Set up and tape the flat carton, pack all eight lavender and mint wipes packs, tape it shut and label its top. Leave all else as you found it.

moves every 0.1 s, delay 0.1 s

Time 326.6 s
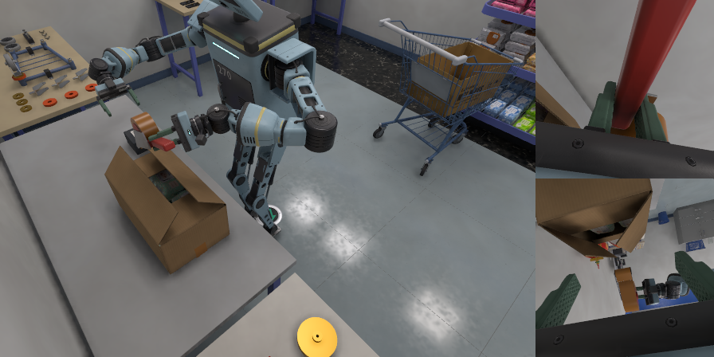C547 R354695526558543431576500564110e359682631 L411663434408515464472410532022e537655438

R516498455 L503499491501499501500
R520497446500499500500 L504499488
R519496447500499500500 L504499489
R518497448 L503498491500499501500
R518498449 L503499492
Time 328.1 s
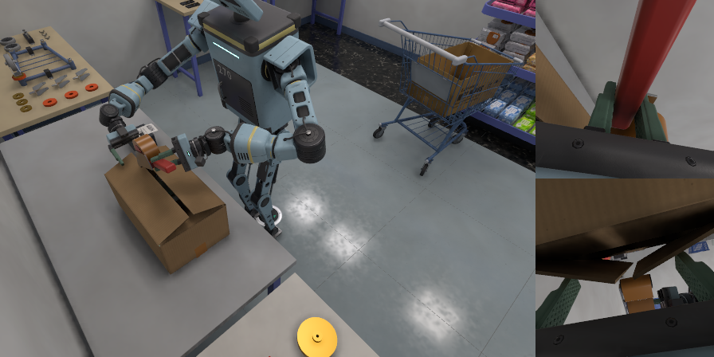C547 R372723481560541431575500566110e369695589 L405690435409514462472409532022e529671439

R500516501 L499518501
L500516500
R500508502 L499515500
L501514498
L510511487
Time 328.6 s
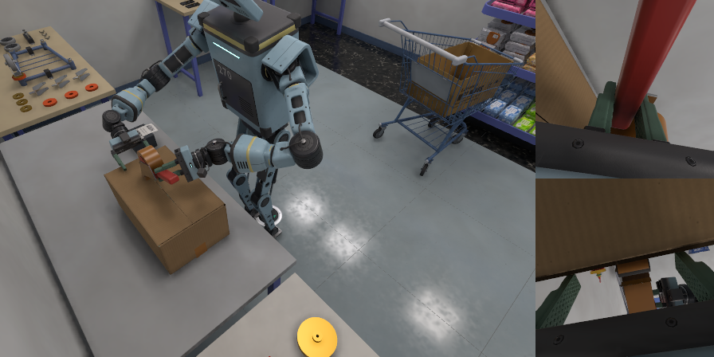C547 R372726481560540431576501566110e370696589 L405700436408512462475408530022e529676440

L520507476e520489500
L526504470
L527503468
L526502468
L524499472497499496500
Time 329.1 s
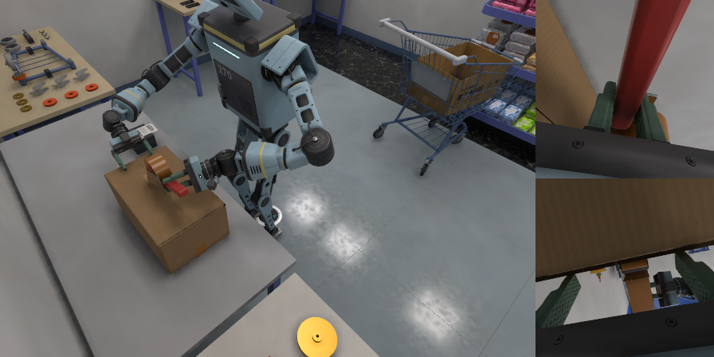C547 R372726481560540431576501566110e370696589 L416701423408512463476408529022e541672442

L515480482495499494500
L504459493492500493500
L496447502492500494500
L492446507493500495500
L489447511492500494500
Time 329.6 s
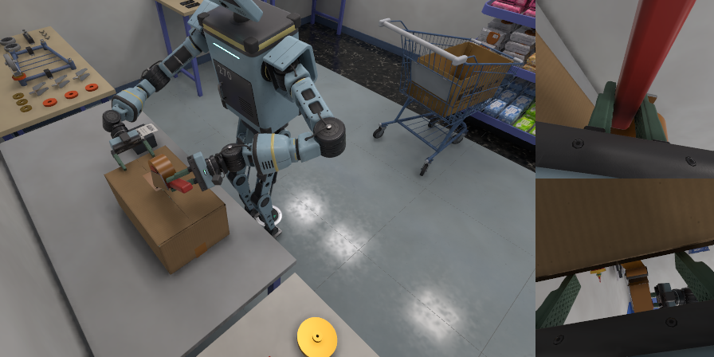C547 R372726481560540431576501566110e370696589 L420685418410518460466415539022e545659441

L487453514492500493500
L491471510495500496500
L496490504
hold
hold
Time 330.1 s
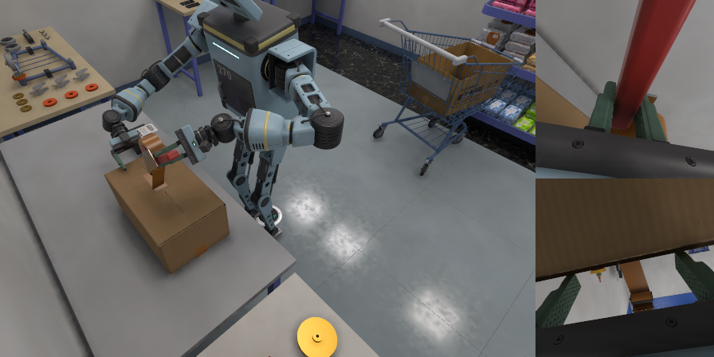C547 R372726481560541431575501566110e370696589 L417669423412522458459422547022e542654440

R504490507501500503500 L486488514496500496500e483490495
R510476513500500507500 L474479528491500493500e465483492
R521476517496500512500 L475480529492500494500
R533491520494500515500 L484490520495500496500
R541501520493500516500 L488497514497500497500
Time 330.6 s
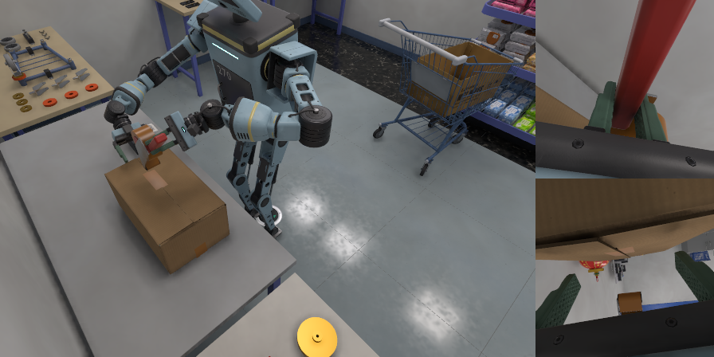C547 R378719486553546429575514565110e365695603 L408663432414525455452432555022e529648437

R542500520493500518500 L488495514497500498500
R542500522493500518500e493490527 L487495515497500498500
R541500522492500518500 L486495516497501497500
R540500521492499517500 L487495515496500497500
R540502519493499517500e515525512 L487497515496500497500
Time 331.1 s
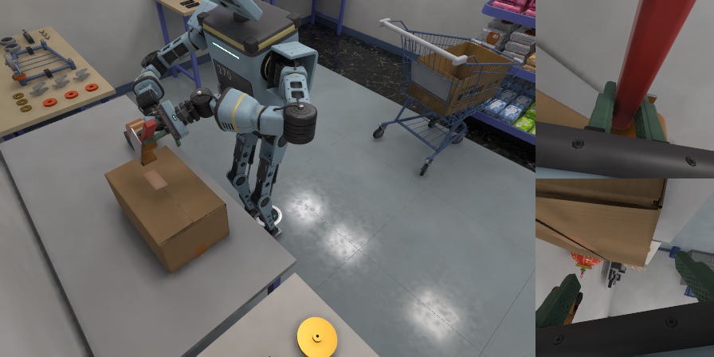C547 R401719498536550422565547560110e364694617 L401660440416527454448440560022e517644437

R530505510495499521500e522533502 L481497521495500496500
R519510499496499526500 L474497530494500494500
R509514490498499529500 L468497537493500493500
R503518485500498530500 L465498539492500493500
R500518483500498528500 L465499540491501493500e443483522
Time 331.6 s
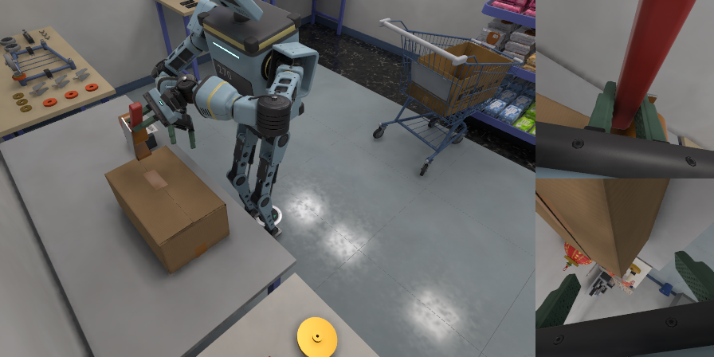C547 R413725498511557419530576557110e373707610 L385659457420530449440457568022e493638441

R500516484500498526500 L465499541491501492500
R500515487500499520500 L464506542491500491500
R498514489500500512500 L463515544490500492500
R497515492500500505500e504502493 L462523544490501491500
R498514493 L462524545490501491500
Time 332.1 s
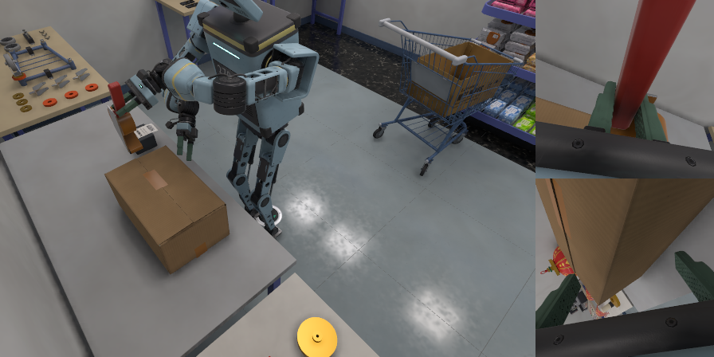C547 R413732491495558418504582557110e377710602 L367663478424533443436479574022e462634460

R498512493 L462524545490500491500
R499513494 L463526544490500491500
R499511495 L473532532493501494500
R499510497 L487541516497501497500
R500509498 L498549501499501498500e492525509
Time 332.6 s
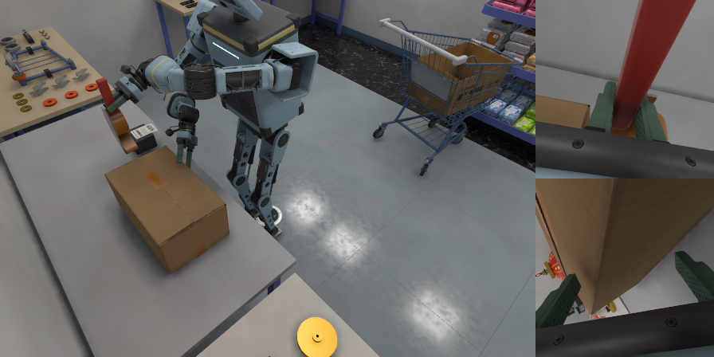C547 R412739488495557418504582557110e379712601 L349681500430533437434502575022e443643484

R501508499 L503552496e496525504
R501506500 L506539494500500500500e499520499
R500506501 L506523494
L504508494
hold
